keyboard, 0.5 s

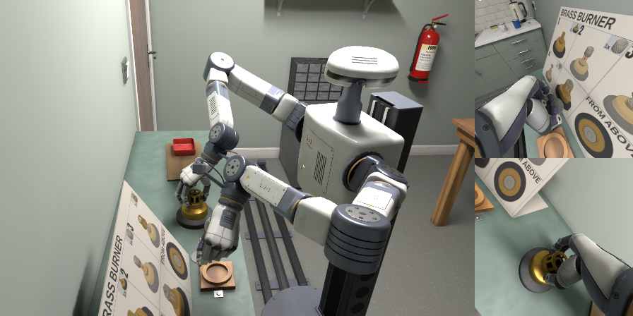R -101 701 971, 0 100 2, -87 1 -49, 42, tips 15 18 125, 25 74 125, 4 76 125, -10 42 56, -22 42 51. L -61 633 652, -44 90 -2, -4 0 100, 3, tips 18 -33 106, 18 -58 108, 6 -45 63, -10 -43 56, -22 -42 51. Base. Camera 772, 2 49 87, 100 -5 0

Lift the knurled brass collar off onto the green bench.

R> d2 r5 q25 x15 L> x3
